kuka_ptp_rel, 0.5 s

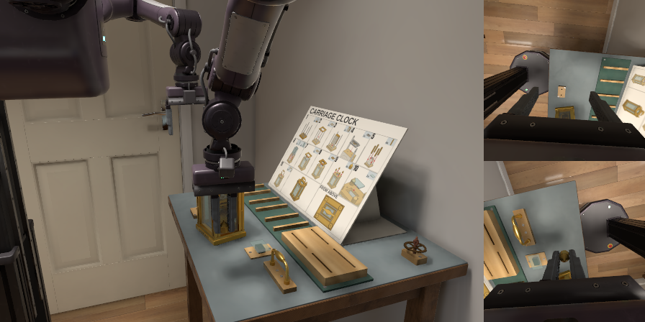R joints 89 43 -122 123 -62 -18 -98, 325 -159 106, 0 0 -100, -100 10 0, 16. L joints 113 62 -123 136 -74 -1 71, 331 230 222, 0 0 -100, 100 1 0, 91. Torso joints 882. Base. Camera 168 -739 411, 30 91 -28, 95 -32 0

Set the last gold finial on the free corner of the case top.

R: PTP_REL {A1 9.32, A2 -12.16, A3 5.16, A4 2.10, A5 -4.76, A6 11.01, A7 -27.06}
R: GRIP(0.0)
L: PTP_REL {A1 0.04, A2 0.08, A3 -0.01, A4 0.05, A5 -0.02, A6 0.00, A7 -0.03}
